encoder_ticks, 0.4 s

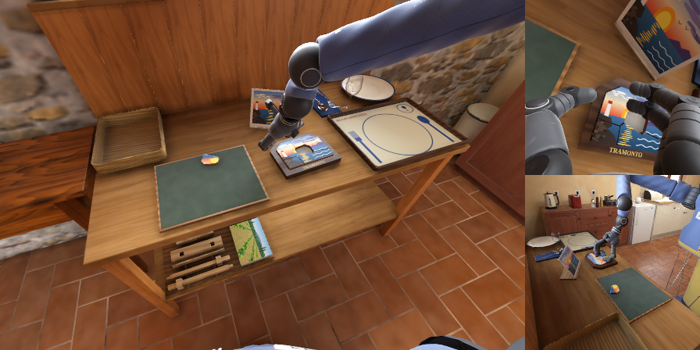R joints 112 32 -122 120 -54 -24 -135, 786 -95 86, 52 10 -85, 55 -80 25, 48, tips 0 -36 161, 15 34 161, -15 34 161. Torso joints 582. Camera 135 -9 626, 66 -3 -75, -5 -100 0
3327,2412,659,3413,1429,1773,507,48,0,-36,161,15,34,161,-15,34,161,582

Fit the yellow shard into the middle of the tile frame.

3310,2310,690,3379,1447,1807,433,48,0,-36,159,15,35,160,-15,34,160,583
